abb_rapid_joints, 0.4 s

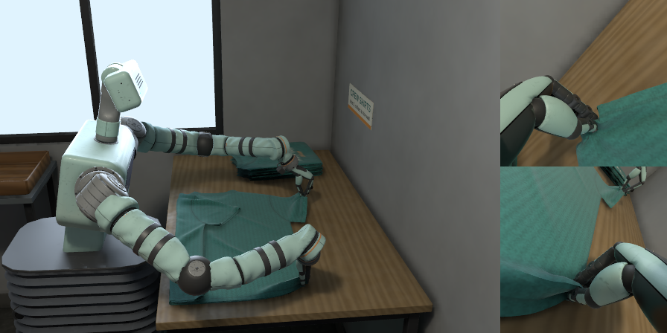R joints 58 45 -27 69 113 -92 -29, 610 -221 14, 0 0 -100, 26 97 0, 0, tips 12 28 105, 18 41 105, 2 39 106. L joints 70 45 -43 73 68 -79 59, 700 230 56, 0 0 -100, -100 0 0, 0, tips 11 -32 105, 18 -41 105, 3 -40 106. Torso joints 167. Base. Camera 352 -1413 856, 9 92 -38, 100 -10 0
T_ROB_R: MoveAbsJ [58.4,44.5,-27.5,69.3,113.0,-91.5,-28.9], vmax, fine, tool0;
T_ROB_R: g_MoveTo 0.0;
T_ROB_R: Set_thumb [12.1,28.4,105.4];
T_ROB_R: Set_index [17.8,41.0,105.2];
T_ROB_R: Set_middle [1.9,39.5,106.0];
T_ROB_L: MoveAbsJ [69.7,45.4,-42.5,72.9,67.8,-79.1,59.1], vmax, fine, tool0;
T_ROB_L: g_MoveTo 0.0;
T_ROB_L: Set_thumb [11.5,-32.4,104.7];
T_ROB_L: Set_index [18.2,-40.9,105.1];
T_ROB_L: Set_middle [3.3,-40.2,105.8];
Set_torso [166.8];
Set_base [0.0,0.0,0.0];

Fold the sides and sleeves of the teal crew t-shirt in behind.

T_ROB_R: MoveAbsJ [58.4,45.5,-27.4,71.1,113.7,-92.0,-27.4], vmax, fine, tool0;
T_ROB_R: g_MoveTo 0.2;
T_ROB_R: Set_thumb [15.4,52.9,95.7];
T_ROB_R: Set_index [16.0,25.8,98.4];
T_ROB_R: Set_middle [4.3,31.7,101.9];
T_ROB_L: MoveAbsJ [69.7,45.6,-42.5,73.3,67.9,-79.3,59.3], vmax, fine, tool0;
T_ROB_L: Set_thumb [18.4,-71.2,79.6];
T_ROB_L: Set_index [14.3,-15.9,89.4];
T_ROB_L: Set_middle [5.0,-25.0,96.0];
Set_base [0.1,0.0,0.0];
